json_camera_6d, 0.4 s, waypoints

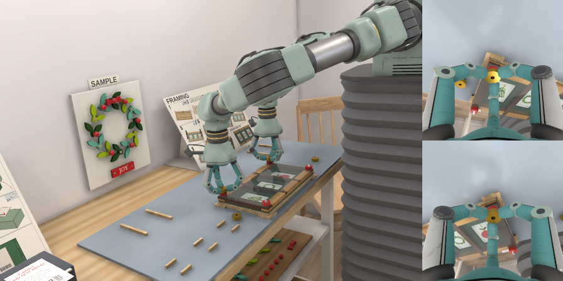R 197 65 1267, 9 96 28, 100 -9 -2, 19, tips 0 -18 132, 16 9 132, -15 8 132. L 32 143 1059, 9 95 29, -25 -26 93, 20, tips 0 18 132, 14 -9 132, -17 -6 132. Base. Camera 492, -9 -95 -28
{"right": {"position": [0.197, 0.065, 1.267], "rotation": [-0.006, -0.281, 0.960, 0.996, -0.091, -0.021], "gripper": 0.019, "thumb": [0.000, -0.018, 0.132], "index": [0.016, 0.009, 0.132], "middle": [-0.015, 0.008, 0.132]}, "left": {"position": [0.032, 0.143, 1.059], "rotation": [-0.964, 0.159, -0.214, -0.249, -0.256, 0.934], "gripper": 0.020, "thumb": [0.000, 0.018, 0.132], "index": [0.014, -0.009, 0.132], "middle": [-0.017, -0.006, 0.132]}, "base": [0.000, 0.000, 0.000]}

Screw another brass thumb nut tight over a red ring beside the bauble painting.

{"right": {"position": [0.198, 0.064, 1.269], "rotation": [0.847, -0.224, 0.482, 0.524, 0.195, -0.829], "gripper": 0.005, "thumb": [0.000, -0.005, 0.123], "index": [-0.002, 0.001, 0.118], "middle": [0.002, -0.002, 0.118]}, "left": {"position": [0.032, 0.143, 1.057], "rotation": [-0.719, -0.139, 0.681, 0.690, -0.265, 0.673], "gripper": 0.005, "thumb": [0.000, 0.006, 0.125], "index": [0.000, 0.001, 0.120], "middle": [0.003, -0.002, 0.119]}, "base": [0.000, 0.000, 0.000]}
